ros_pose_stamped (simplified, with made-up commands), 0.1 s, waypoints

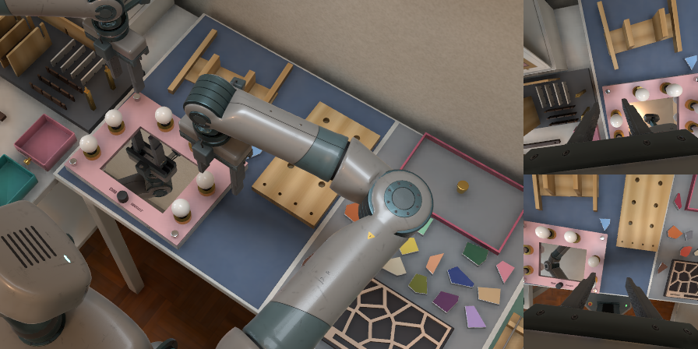R 483 -1 959, 0 0 -100, -10 -100 0, 71. L 601 314 909, 0 0 -100, -10 -100 0, 52. Base. Camera -43 -431 2226, 40 25 -88, 51 -86 -2
right_pose: {position: {x: 0.4825, y: -0.0009, z: 0.9590}, orientation: {x: -0.999, y: 0.048, z: -0.001, w: 0.002}}
right_gripper: {position: 0.0705}
left_pose: {position: {x: 0.6015, y: 0.3142, z: 0.9087}, orientation: {x: -0.999, y: 0.049, z: -0.001, w: 0.002}}
left_gripper: {position: 0.0525}
base: {forward: 0.0000, left: 0.0000, turn_left: 0.000}

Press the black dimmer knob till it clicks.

finished: true
